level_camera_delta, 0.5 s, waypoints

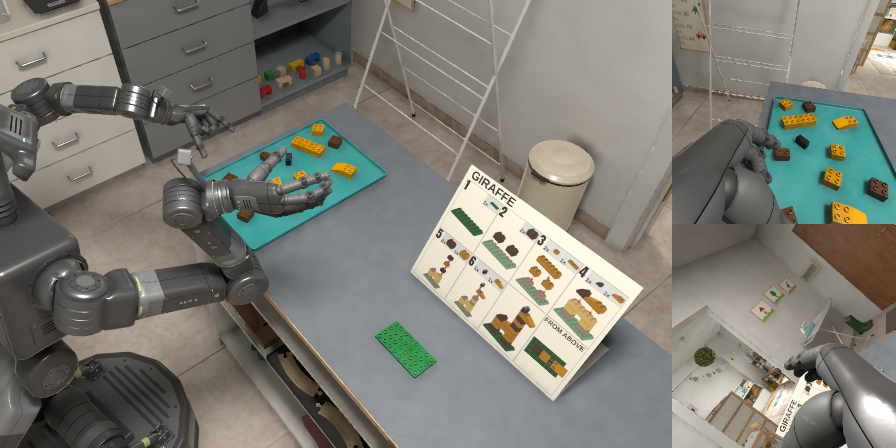R -58 750 807, 72 -6 69, 68 -10 -73, 96, tips 15 -12 123, 21 106 124, 4 106 125, -13 107 122, -28 104 102. L -298 1027 1196, 59 73 -34, -50 0 -86, 69, tips 15 10 124, 15 -103 124, 6 -44 75, -10 -40 67, -22 -39 60. Base. Camera 1174, 0 75 66, 100 0 0

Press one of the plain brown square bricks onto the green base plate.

R500500500 L499529501500500500465t500475501i500526501m500500500r500500500l500500500
